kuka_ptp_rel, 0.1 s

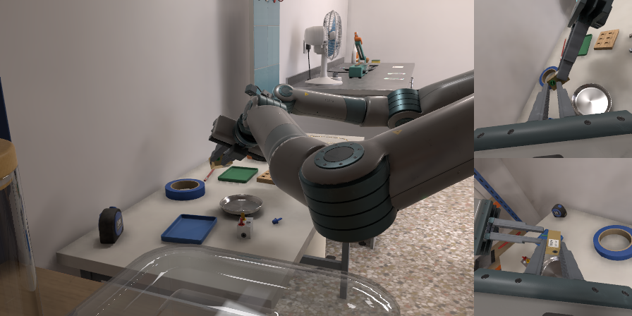R joints 63 1 -46 50 -90 59 -20, 797 173 132, 15 87 -46, 74 -41 -54, 30. L joints 59 50 -63 103 -132 42 -2, 781 223 146, 74 -41 -53, -65 -64 -42, 17. Torso joints 641. Camera 164 1031 442, 55 -79 -28, -82 -57 -2

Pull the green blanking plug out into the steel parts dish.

R: GRIP(19.6)
L: PTP_REL {A1 0.00, A2 -0.16, A3 -0.05, A4 -0.24, A5 -0.02, A6 -0.09, A7 -0.08}
